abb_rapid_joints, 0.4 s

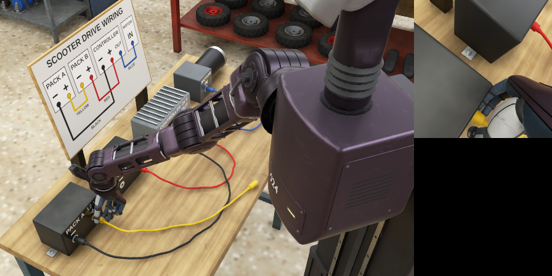R joints 14 35 -8 49 36 -65 123, 402 -430 44, 46 34 -82, -62 -54 -57, 23, tips 13 22 104, 20 57 105, 5 57 105, -8 34 56, -18 33 50. Torso joints 922. Base. Camera 382 405 1072, -23 -69 -68, -95 32 0
MoveAbsJ [14.1,34.6,-7.8,48.7,35.6,-65.4,123.5], vmax, fine, tool0;
g_MoveTo 22.7;
Set_thumb [12.7,21.7,104.3];
Set_index [20.0,56.9,105.2];
Set_middle [5.1,57.2,105.0];
Set_ring [-8.5,33.9,55.7];
Set_little [-18.2,33.3,49.7];
Set_torso [922.1];
Set_base [0.0,0.0,0.0];

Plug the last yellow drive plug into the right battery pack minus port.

MoveAbsJ [0.7,43.0,-6.9,74.8,40.2,-73.7,134.7], vmax, fine, tool0;
g_MoveTo 25.9;
Set_thumb [12.7,19.7,104.3];
Set_index [20.0,58.9,105.2];
Set_middle [5.1,58.5,105.0];
Set_ring [-8.5,33.9,55.8];
Set_little [-17.6,33.7,49.4];
Set_base [0.1,0.0,0.0];
